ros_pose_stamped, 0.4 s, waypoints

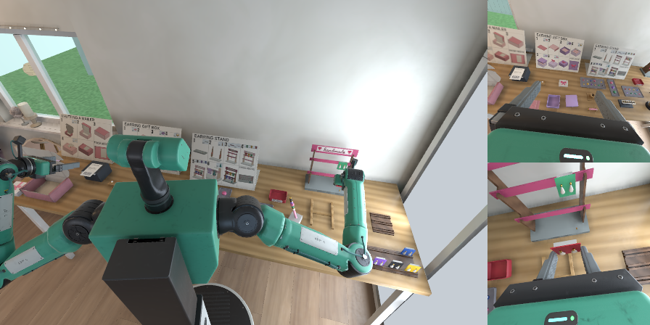R 454 -757 181, 56 -15 -82, -27 -96 -1, 47. L 337 452 488, 80 -29 -53, -34 -94 0, 110. Base. Camera -413 -236 1096, 76 -2 -65, -3 -100 -2
right_pose: {position: {x: 0.4536, y: -0.7571, z: 0.1809}, orientation: {x: 0.944, y: -0.128, z: 0.302, w: 0.037}}
right_gripper: {position: 0.0474}
left_pose: {position: {x: 0.3366, y: 0.4523, z: 0.4881}, orientation: {x: 0.862, y: -0.154, z: 0.477, w: 0.082}}
left_gripper: {position: 0.1100}
base: {forward: 0.0000, left: 0.0000, turn_left: 0.000}

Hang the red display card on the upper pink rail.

right_pose: {position: {x: 0.5844, y: -0.6938, z: 0.1924}, orientation: {x: 0.950, y: -0.129, z: 0.282, w: 0.033}}
right_gripper: {position: 0.0447}
left_pose: {position: {x: 0.3365, y: 0.4525, z: 0.4881}, orientation: {x: 0.861, y: -0.154, z: 0.477, w: 0.083}}
